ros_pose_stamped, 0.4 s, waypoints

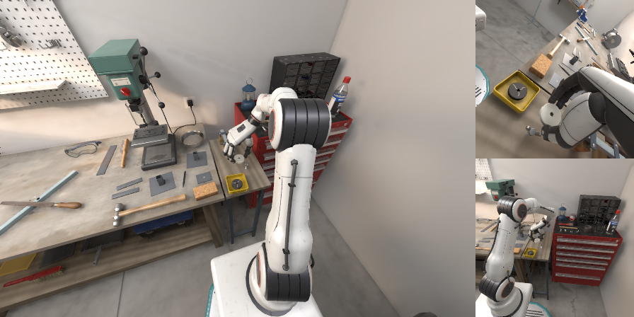R 575 -54 98, 1 0 -100, -5 100 0, 49, tips 21 31 176, 33 101 178, 9 101 178, -14 61 80, -31 59 72. Base. Head -18 45. Camera 19 131 684, 67 -21 -71, -30 -95 0
pose: {position: {x: 0.5748, y: -0.0542, z: 0.0981}, orientation: {x: -0.026, y: 1.000, z: 0.001, w: 0.006}}
gripper: {position: 0.0487}
thumb: {thumb_x: 0.0212, thumb_y: 0.0312, thumb_z: 0.1763}
index: {index_x: 0.0334, index_y: 0.1013, index_z: 0.1781}
middle: {middle_x: 0.0090, middle_y: 0.1013, middle_z: 0.1778}
ring: {ring_x: -0.0142, ring_y: 0.0614, ring_z: 0.0797}
little: {little_x: -0.0311, little_y: 0.0594, little_z: 0.0724}
base: {forward: 0.0000, left: 0.0000, turn_left: 0.000}
head: {pan: -0.308, tilt: 0.794}

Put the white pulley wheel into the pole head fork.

pose: {position: {x: 0.5788, y: -0.0325, z: 0.0834}, orientation: {x: -0.077, y: 0.997, z: 0.002, w: 0.000}}
gripper: {position: 0.0339}
thumb: {thumb_x: 0.0221, thumb_y: 0.0450, thumb_z: 0.1738}
index: {index_x: 0.0325, index_y: 0.0938, index_z: 0.1767}
middle: {middle_x: 0.0088, middle_y: 0.0938, middle_z: 0.1756}
ring: {ring_x: -0.0144, ring_y: 0.0619, ring_z: 0.0794}
little: {little_x: -0.0305, little_y: 0.0593, little_z: 0.0724}
base: {forward: 0.0002, left: 0.0000, turn_left: 0.000}
head: {pan: -0.310, tilt: 0.793}
